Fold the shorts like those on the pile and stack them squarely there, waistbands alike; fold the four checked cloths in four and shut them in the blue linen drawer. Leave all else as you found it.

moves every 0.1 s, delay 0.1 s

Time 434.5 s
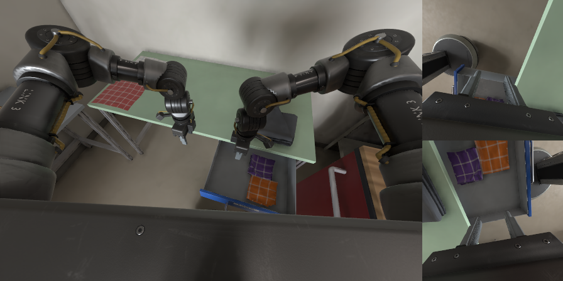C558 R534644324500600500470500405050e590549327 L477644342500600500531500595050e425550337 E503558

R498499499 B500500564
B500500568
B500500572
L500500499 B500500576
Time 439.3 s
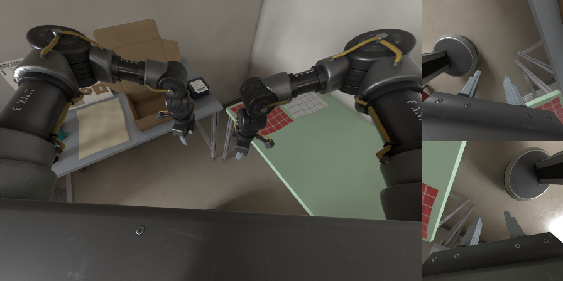C558 R535644324500600499469499405050e587549327 L478644343500600500531500595050e421550330 E503558

B563496446
B560496449
B555497454
B550497459
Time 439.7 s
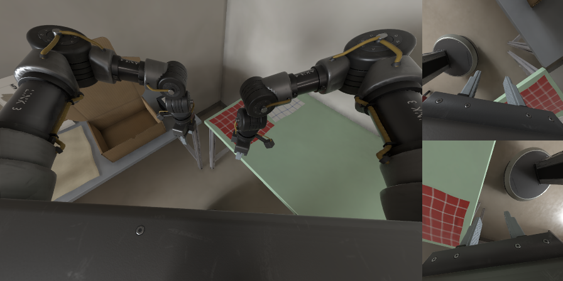C558 R535644324500600499469499405050e587549326 L478644342500600500531500595050e421550331 E503558

B545498462
B540498468
B534498473
B528499478
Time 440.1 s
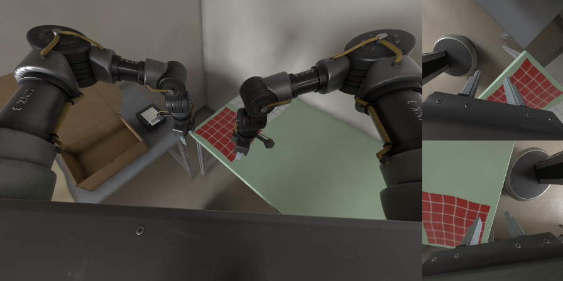C558 R535644324500600499469499405050e589549328 L478644342500600500531500595050e423550335 E503558

L499499498 B521499486
R498499499 B514499491
B507499495
hold
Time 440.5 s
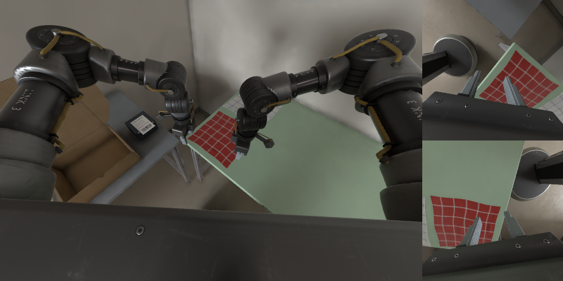C558 R534644324500600499469499405050e589549328 L478644342500600500531500595050e423550335 E503558

hold
hold
hold
hold
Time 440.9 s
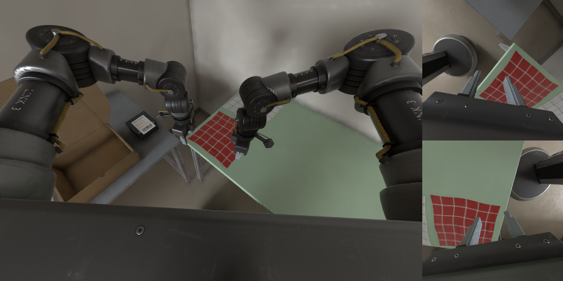C558 R535644325500600499469500405050e589549329 L478644343500600500531500595050e423550336 E503558

R500500500
hold
hold
hold
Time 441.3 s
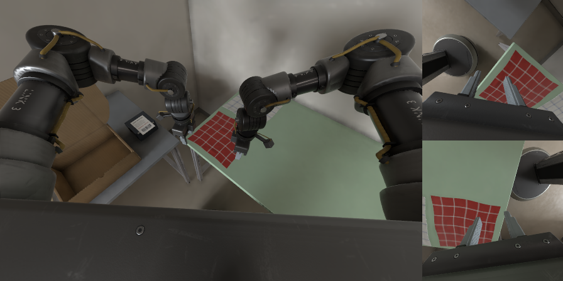C558 R535644324500600499469499405050e589549329 L478644343500600500531500595050e423550336 E503558

hold
B501500498
B507500487
B516500470
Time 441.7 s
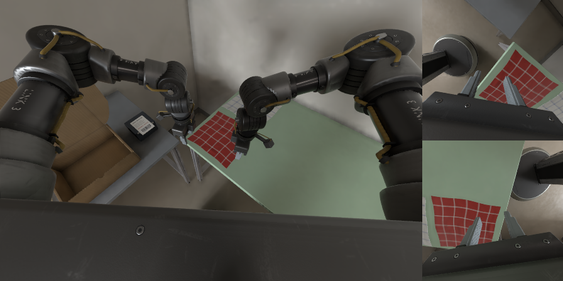C558 R535644325500600500469500405050e588549329 L478644343500600500531500595050e423550335 E503558

L503501502 B524499460
R504502503 B526499460
B522500469
B513500483
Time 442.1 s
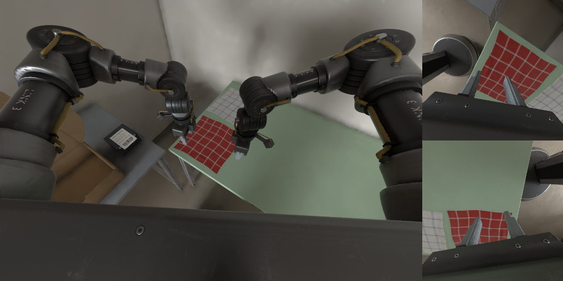C558 R534644324500600499469499405050e586549327 L478644342500600500531500595050e421550332 E503558

R496497496 L496497495
L495497494
hold
hold
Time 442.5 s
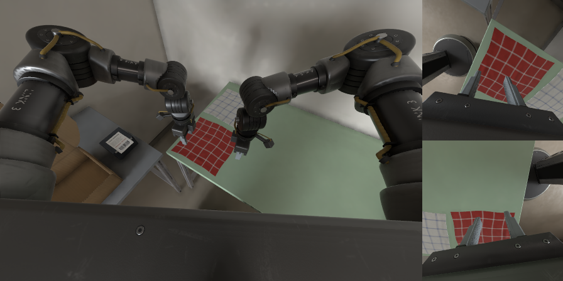C558 R535644325500600500469500405050e590549330 L478644343501600500531500595050e424550337 E503558

hold
hold
R499500499
hold
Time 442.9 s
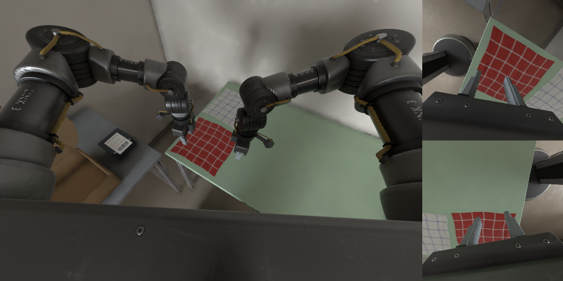C558 R534644324500600499469499405050e589549328 L478644342500600500531500595050e423550335 E503558

hold
hold
R500501502 L501501503
R497503508500501500500 L499503512500501500500
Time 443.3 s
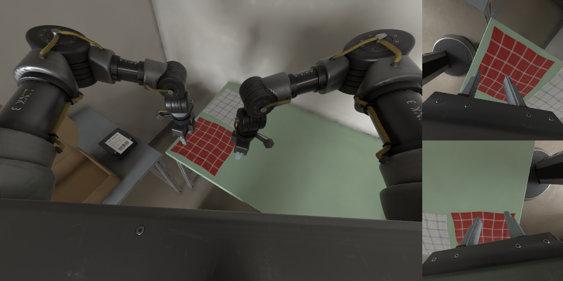C558 R534644324500600499469500405050e589549329 L478644343500600500531500595050e423550336 E503558

R492504514500503500500 L497505523500503500500
R489508520500504500500 L495508533500504500500
R488511523500505500500 L495511538500505500500
R488515524500506500500 L495515539500506500500
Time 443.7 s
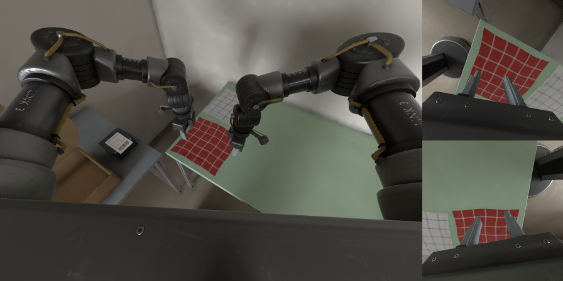C558 R532646331500600499465499406050e587550329 L477646352500600500535500594050e424551336 E503558

R488518524500506500500 L496518539500506500500
R488521522501507500500 L496521537501507500500
R489523520501507500500 L496523533501507500500
R492526516501507500500 L497526527501507500500
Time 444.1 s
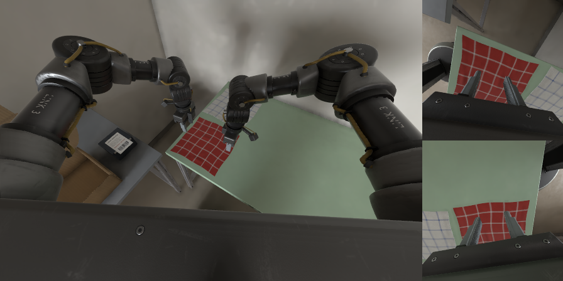C558 R526655340500600499456499410050e579558330 L475655369500600499544501590050e431557337 E503558

R494527513501506500500 L498528521501506500500
R496528508501506501500 L498529513501506501500
R497528504501505501500e493518498 L499528507501505501500
R499529501 L500528502
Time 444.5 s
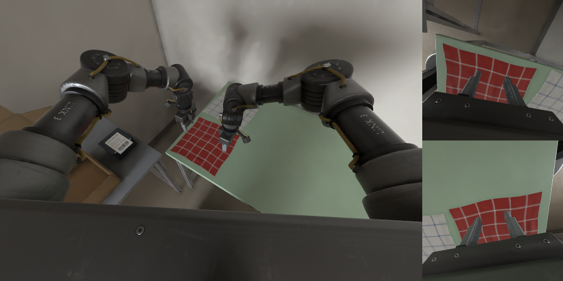C558 R524665344500600499450499414050e575564329 L474665374500600499551501586050e437563337 E503558

R500528501 L500529500
R500528500 L500528500
R500525500500500500500 L500525500
R500515500 L500515500
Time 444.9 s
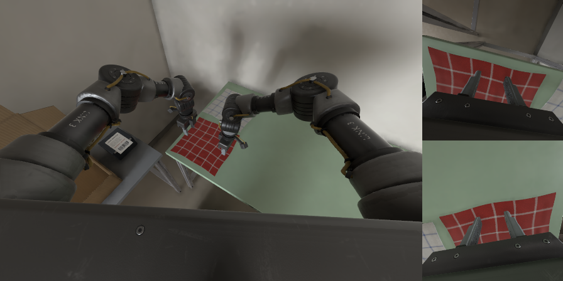C558 R524676344500600500448500414050e573572328 L474676375499600500552501586050e441571335 E503558

hold
R500500500 L500500500
hold
hold
